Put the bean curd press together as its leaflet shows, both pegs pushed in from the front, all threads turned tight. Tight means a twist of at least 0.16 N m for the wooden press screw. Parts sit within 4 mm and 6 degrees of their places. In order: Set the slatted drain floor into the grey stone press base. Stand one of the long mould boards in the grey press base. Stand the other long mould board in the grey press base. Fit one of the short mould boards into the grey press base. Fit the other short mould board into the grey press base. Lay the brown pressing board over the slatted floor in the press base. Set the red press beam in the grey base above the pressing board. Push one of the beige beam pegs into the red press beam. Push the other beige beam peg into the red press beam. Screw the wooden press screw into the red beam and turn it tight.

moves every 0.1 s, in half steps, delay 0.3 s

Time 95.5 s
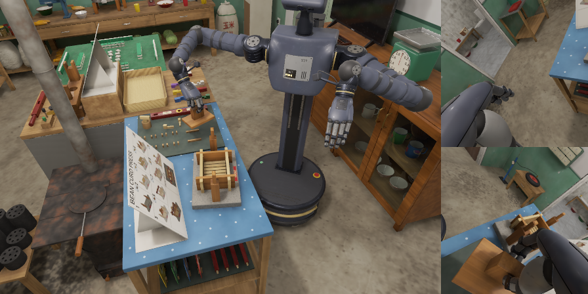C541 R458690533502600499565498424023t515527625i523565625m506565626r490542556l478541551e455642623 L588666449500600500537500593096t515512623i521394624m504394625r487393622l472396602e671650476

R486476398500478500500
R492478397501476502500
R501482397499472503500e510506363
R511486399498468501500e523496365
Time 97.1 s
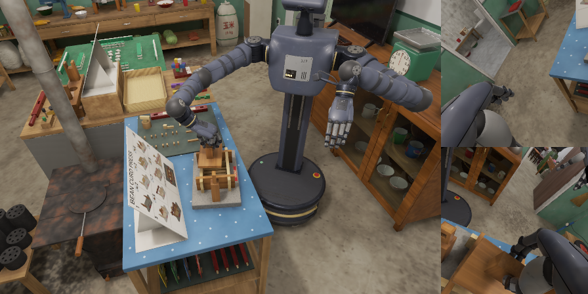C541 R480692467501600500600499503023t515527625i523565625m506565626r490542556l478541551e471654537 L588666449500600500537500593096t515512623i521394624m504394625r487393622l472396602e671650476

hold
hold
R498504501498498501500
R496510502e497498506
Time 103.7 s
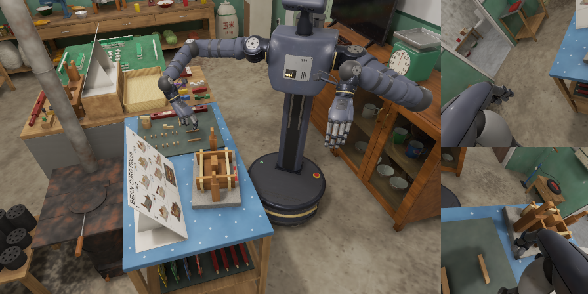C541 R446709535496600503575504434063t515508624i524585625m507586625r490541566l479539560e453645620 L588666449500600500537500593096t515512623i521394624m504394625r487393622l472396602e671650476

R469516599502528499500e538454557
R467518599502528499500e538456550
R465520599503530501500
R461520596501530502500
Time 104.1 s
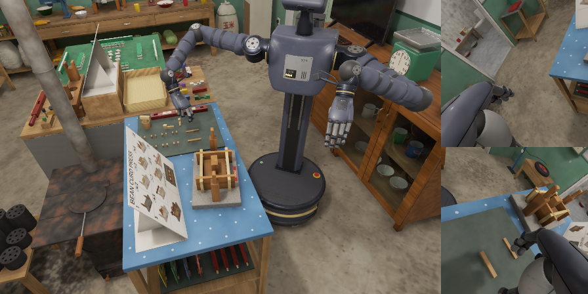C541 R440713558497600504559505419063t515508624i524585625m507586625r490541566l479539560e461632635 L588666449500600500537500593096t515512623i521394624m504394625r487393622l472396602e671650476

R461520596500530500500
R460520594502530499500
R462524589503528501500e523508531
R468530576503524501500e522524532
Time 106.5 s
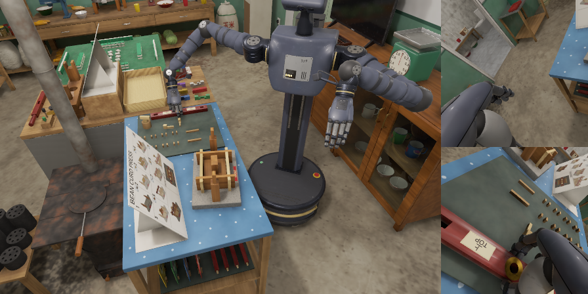C541 R425733596498600508521508403035t515520624i524570625m507570625r490541566l479539560e471636648 L588666449500600500537500593096t515512623i521394624m504394625r487393622l472396602e671650476

Rt501513498i499494499m500496499r500500497l501500497
Rt501511498i500495499
Rr500500497l501501497
R500494500m499495498r500500497l501501497
R500480500
R503464496t500510498i499495499r500500497l500500498
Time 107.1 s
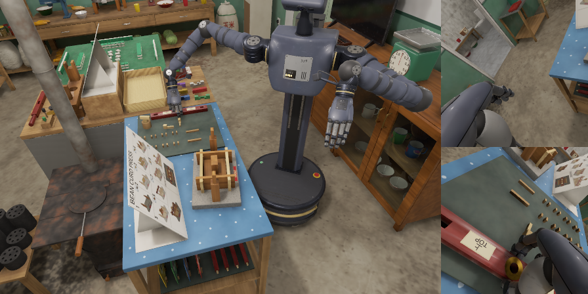C541 R425733596498600508521508403033t515521624i523569625m507569625r490540563l479539557e471636648 L588666449500600500537500593096t515512623i521394624m504394625r487393622l472396602e671650476

R508448485500496500500t500511498r500500497l500500498
R512436468500490500500l500500498
R523442442500484500500t501513498i500494499m500494499r500501497l500501498
R535456417500478500500t501514497i500493499m500493498
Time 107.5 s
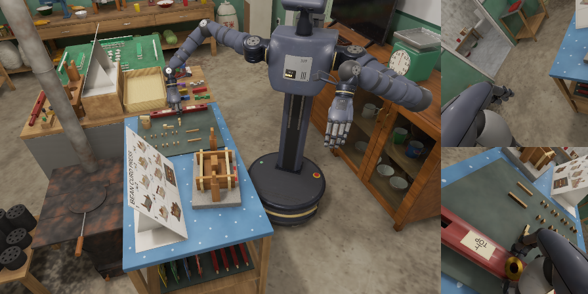C541 R425728595498600508522508403033t515522624i523569625m506569625r490540560l479540554e473633650 L588666449500600500537500593096t515512623i521394624m504394625r487393622l472396602e671650476

R538464407500474500500l500501499
R539464404499472498500r499501499l500501499
R539464404499472498500
R538464407500474500500
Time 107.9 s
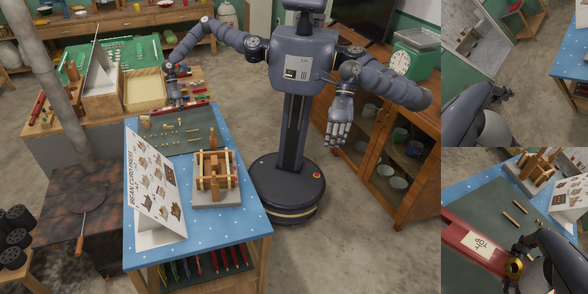C541 R431717581497600508535508407032t515522624i523569625m507569625r490541557l479541552e470631647 L588666449500600500537500593096t515512623i521394624m504394625r487393622l472396602e671650476

R537464405498474501500
R536464403497472499500
R534462404499472498500
R532462403500472500500
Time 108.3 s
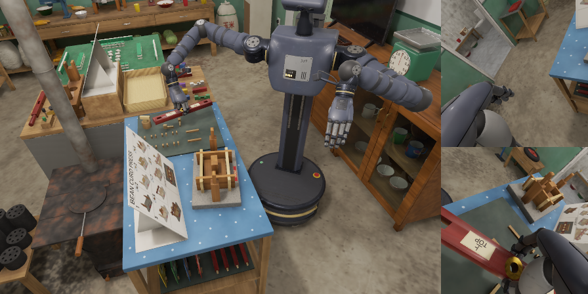C541 R438710563496600507552508415032t515522624i523569626m507569625r490542556l478542551e465634640 L588666449500600500537500593096t515512623i521394624m504394625r487393622l472396602e671650476

R530462404500472500500
R530462404500472500500
R529462402498470501500
R531462401500470500500
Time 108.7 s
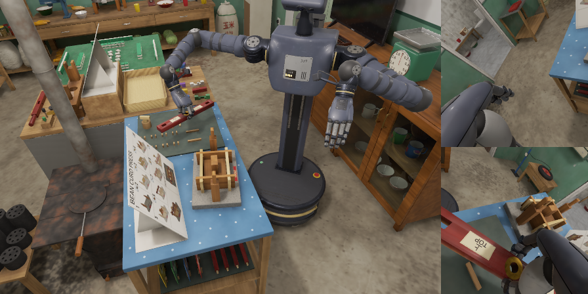C541 R446702541495600506569508428032t515522624i523569626m507569625r490542556l478542551e456641626 L588666449500600500537500593096t515512623i521394624m504394625r487393622l472396602e671650476

R534464402500470500500
R536466403500470500500
R540470406500468500500
R545472407498468501500e513494381
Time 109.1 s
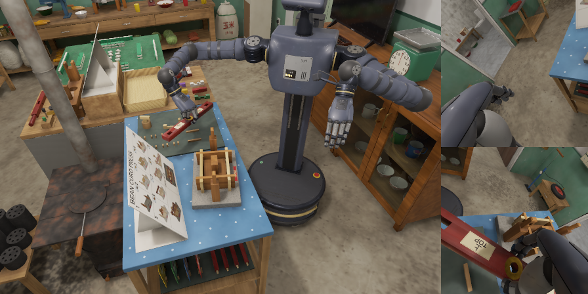C541 R452694520494600504583507445032t515522624i523569626m507569625r490542556l478542551e450650604 L588666449500600500537500593096t515512623i521394624m504394625r487393622l472396602e671650476

R551474409498468501500e522488386
R553476410498468501500e532488383
R556482410500468500500e543486386
R559484411500468500500
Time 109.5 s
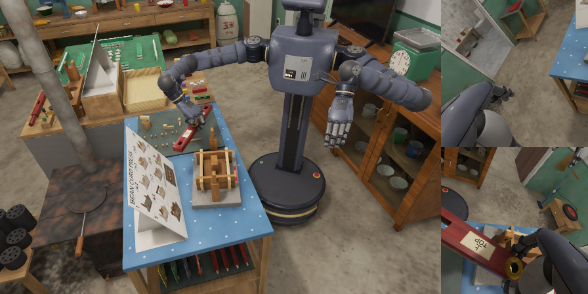C541 R461687498493600503594507467032t515522624i523569626m507569625r490542556l478542551e451653577 L588666449500600500537500593096t515512623i521394624m504394625r487393622l472396602e671650476

R557490417500470500500
R550496428498474501500
R533508452498482501500
R515520478
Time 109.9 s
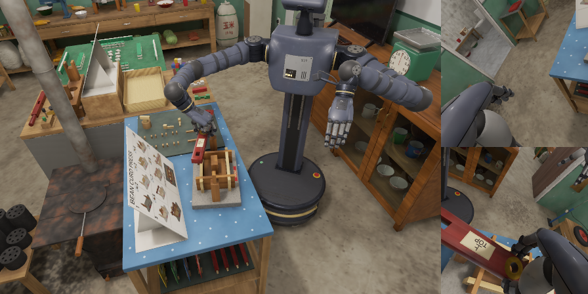C541 R473683478493600501599507491032t515522624i523569626m507569625r490542556l478542551e460650552 L588666449500600500537500593096t515512623i521394624m504394625r487393622l472396602e671650476

R503516494498498501500
hold
hold
hold
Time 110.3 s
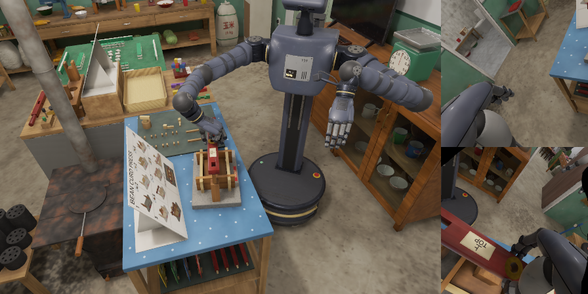C541 R481686466493600500600507505032t515522624i523569626m507569625r490542556l478542551e470649537 L588666449500600500537500593096t515512623i521394624m504394625r487393622l472396602e671650476

R501508502504500498500
R499516503505502497500
R499518503
R500516500
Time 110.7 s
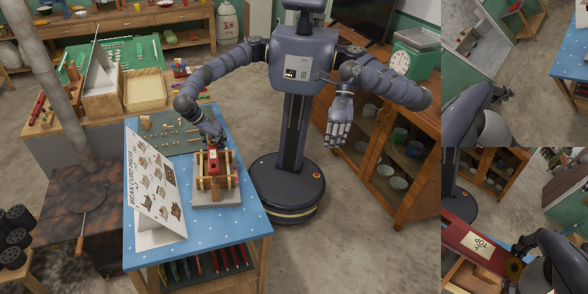C541 R481686466493600500600507505032t515522624i523569626m507569625r490542556l478542551e471649537 L588666449500600500537500593096t515512623i521394624m504394625r487393622l472396602e671650476

R500514500
R501512502
hold
R500500500
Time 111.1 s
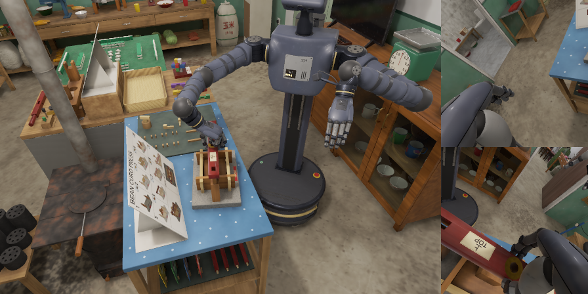C541 R481690467494600502600506504032t515522624i523569626m507569625r490542556l478542551e471651537 L588666449500600500537500593096t515512623i521394624m504394625r487393622l472396602e671650476

hold
hold
R501508502
R501520502
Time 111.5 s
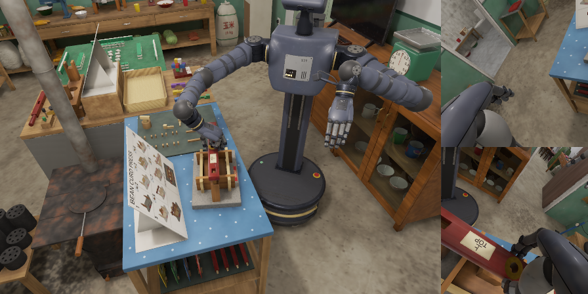C541 R480692467494600502600506504032t515522624i523569626m507569625r490542556l478542551e471652537 L588666449500600500537500593096t515512623i521394624m504394625r487393622l472396602e671650476

R500528500499500498500
R500528500
R501526502
R501522502
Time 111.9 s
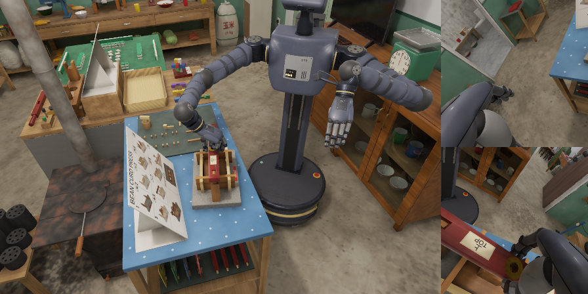C541 R481695467494600502600506504032t515522624i523569626m507569625r490542556l478542551e471653537 L588666449500600500537500593096t515512623i521394624m504394625r487393622l472396602e671650476

R500518500e499502503
R500514500
hold
hold
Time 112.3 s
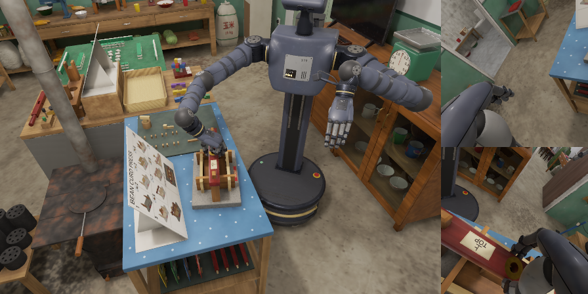C541 R481701467495600501600505504032t515522624i523569626m507569625r490542556l478542551e471656538 L588666449500600500537500593096t515512623i521394624m504394625r487393622l472396602e671650476

hold
R500504500t500507499i500496499m499496499
Rt500499500i500499500m500499500
Rt500498500i500502500m500502500
R500504500t500498500i500503500m500503500
R500502500t500497500i500505500m500505500
R500494500t500493500i500510500m500509500r500499502l500499501
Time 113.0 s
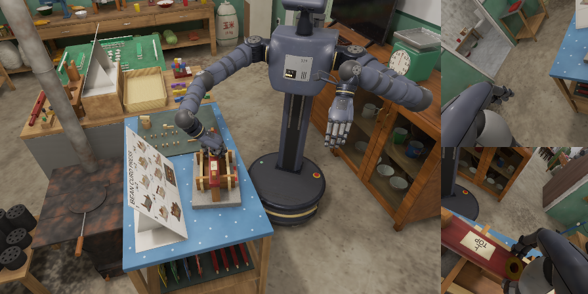C541 R481702467495600501600505504034t515521624i523569626m507569625r490542556l478542551e471656538 L588666449500600500537500593096t515512623i521394624m504394625r487393622l472396602e671650476

R500480500t500488500i500514500m500513500l501497503
R501468502t500491500i500511500r500499506l501498505
R500464500r500499504
R500468500l500500502
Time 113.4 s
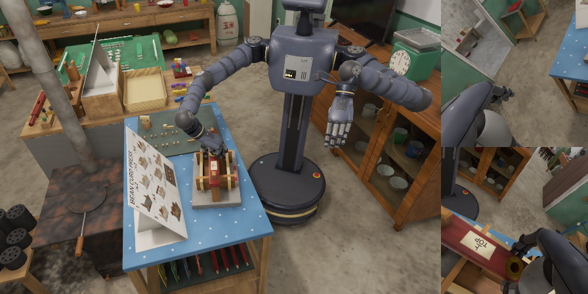C541 R481702467495600501600505504042t515517624i523575626m507575625r490542557l478541551e471656538 L588666449500600500537500593096t515512623i521394624m504394625r487393622l472396602e671650476

R500482500r500500502l500500502
R500494500r500500502
Rr500500502
Rr500500502l500500502
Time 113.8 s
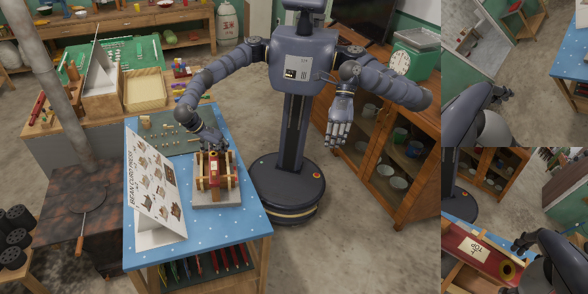C541 R481695467495600501600505504062t515508624i523585626m507585625r490540562l479539556e470653538 L588666449500600500537500593096t515512623i521394624m504394625r487393622l472396602e671650476

Rr500500502
Rt500498500i499503500m499495499
Rt501492501i497510501m498479490
Rt501485500i494516499m498465472
Rt500483499i493516498m500466457
Rt500487498i498510498m499481464r500500501l501500501
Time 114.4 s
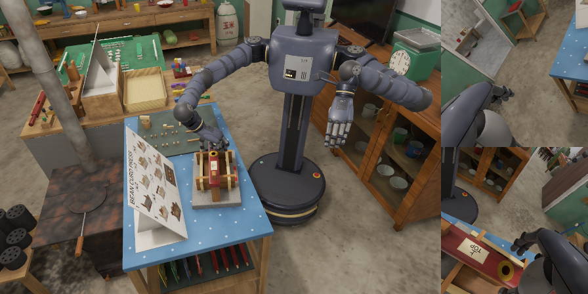C541 R481694467495600501600505504062t515507624i523587626m506582625r490540565l478539559e470653538 L588666449500600500537500593096t515512623i521394624m504394625r487393622l472396602e671650476

Ri498506498m500493480
Ri497501499m501499491
Ri497500500m501499495
R500498500t500504501i498497501
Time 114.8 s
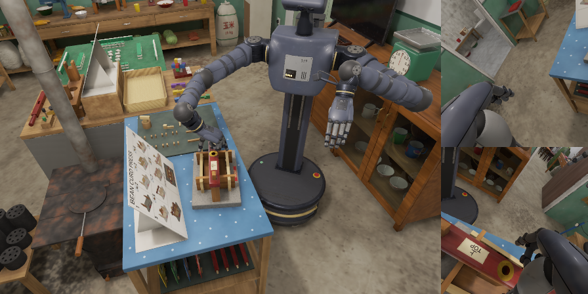C541 R481694467495600501600505504071t515489623i518605624m505545581r490540566l479539559e470653538 L588666449500600500537500593096t515512623i521394624m504394625r487393622l472396602e671650476

R497494504500506500500t500512501i499489500
R493490508500514500500i500488501
R487492514500524500500t500513500i500489500
R483494518500530500500t500512500i500489500
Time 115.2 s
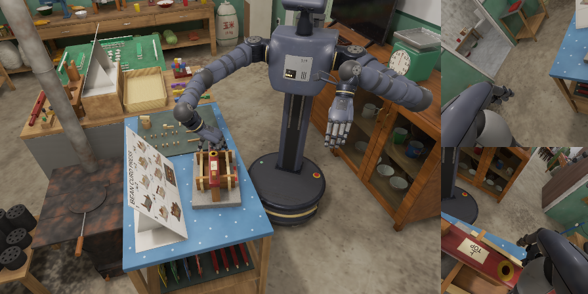C541 R481694467495600501600505504070t515488623i515603624m506544575r490540566l479539560e471653538 L588666449500600500537500593096t515512623i521394624m504394625r487393622l472396602e671650476

R481496519501536502500t500514500i500489500
R481496519501538502500t500514500i500489500e466500555
R481496519498538501500t500512500i500489500
R481494519498536501500t499500500i500498500
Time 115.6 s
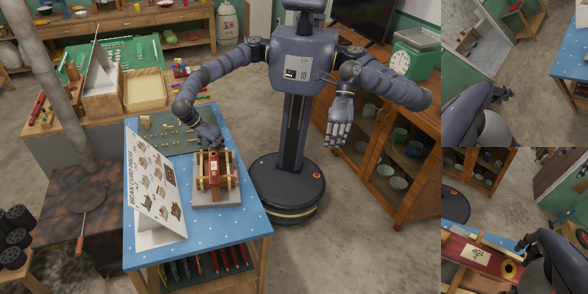C541 R478693470495600502599506488046t515504624i515588626m506544575r490540566l479539560e465654544 L588666449500600500537500593096t515512623i521394624m504394625r487393622l472396602e671650476

R479496520501536502500t500504500i500493499m500500498r500500498l500500499
R479496520501538502500t500502500i500497500m500500499r500500499l500500499
R481496519500538500500m500500501r501500500l500500499
R482496521500538500500i500499500m500500501r500500501l500500501
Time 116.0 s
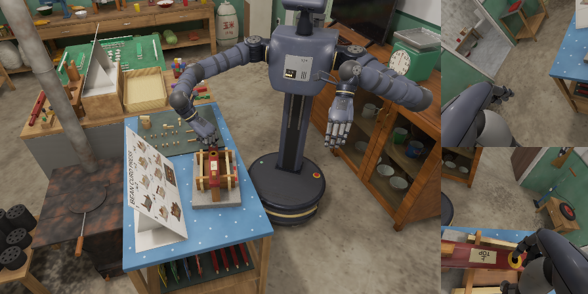C541 R474692474494600504591507460026t515518624i515575626m506544575r490540566l479539560e458654555 L588666449500600500537500593096t515512623i521394624m504394625r487393622l472396602e671650476

R480496522501538502500t501507499i501492499m500500499r500500499l500500499
R481498519501536502500t500502500i500499500m500501500r499500500l500500501
R481498519500536500500i500501500m500500501
R480498522502538499500m500500501r500500501e488490545
